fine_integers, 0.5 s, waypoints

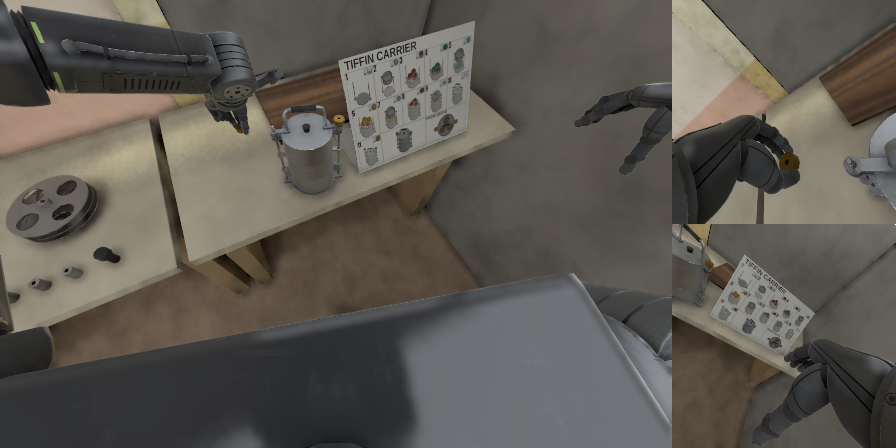R 323 -467 336, 0 0 -100, 100 0 0, 81, tips 13 -11 103, 18 89 104, 3 90 105, -11 90 102, -24 88 86. L 602 121 217, 0 0 -100, -85 -53 0, 18, tips 13 -24 104, 19 -55 105, 5 -55 105, -9 -36 47, -18 -35 43. Base. Camera 115 -13 616, 45 -8 -89, -17 -98 0
32286,-46667,33597,-22196,-22198,14,8060,1265,-1052,10324,1774,8899,10427,331,8962,10528,-1054,8990,10218,-2365,8785,8576,60160,12131,21709,27517,-15155,-78,1827,1281,-2384,10429,1933,-5454,10507,538,-5488,10523,-855,-3598,4734,-1816,-3464,4305,0,0,0

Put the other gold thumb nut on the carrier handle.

32276,-46695,33587,-22202,-22209,17,8060,1263,-1051,10325,1776,8898,10428,330,8961,10529,-1056,8989,10218,-2366,8784,8576,60274,5515,23234,26296,-17132,-13,288,1382,-3684,10128,1909,-4885,10354,508,-4724,10244,-903,-3552,4685,-1762,-3390,4373,4,-2,1
